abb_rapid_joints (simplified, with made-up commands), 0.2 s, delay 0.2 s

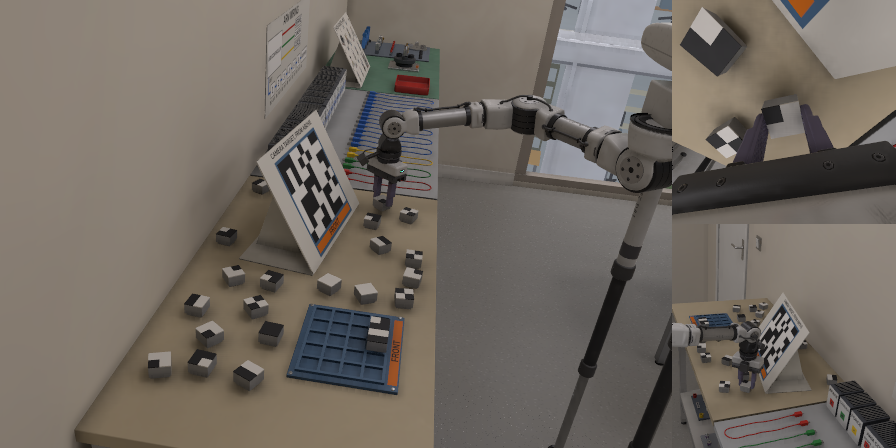R joints 66 92 -101 69 96 -80 -37, 778 -334 42, 0 0 -100, 63 -77 0, 40. Torso joints 682. Base. Camera 1043 1295 818, -7 -88 -47, -100 4 7
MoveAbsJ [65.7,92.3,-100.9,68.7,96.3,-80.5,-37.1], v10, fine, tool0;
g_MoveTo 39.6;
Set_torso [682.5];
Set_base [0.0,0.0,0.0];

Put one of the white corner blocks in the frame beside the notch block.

MoveAbsJ [62.5,96.0,-99.3,80.2,97.7,-82.0,-30.3], v400, fine, tool0;
g_MoveTo 29.6;
